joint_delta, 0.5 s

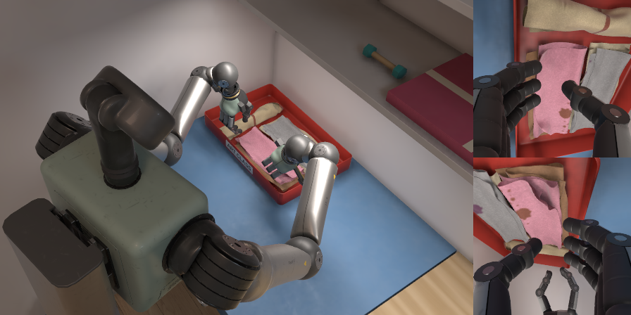R joints 42 3 -30 74 -73 -49 -62, 635 76 126, 30 48 -82, -95 22 -22, 24, tips 0 -21 145, 23 21 146, 0 21 147, -23 21 146. L joints 45 0 28 64 -81 -102 -132, 688 291 123, 25 -3 -97, 96 -15 25, 24, tips 0 21 145, 23 -20 147, 0 -21 146, -23 -20 147. Torso joints 795. Base. Camera -284 -606 1349, 50 47 -73, 69 -73 1

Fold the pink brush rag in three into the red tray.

R465566480649483500540543t500476500i500521500m500522500r500522500 L395508438685593621475542t500523500i500478500m500478500r500478500 T501 B500500500
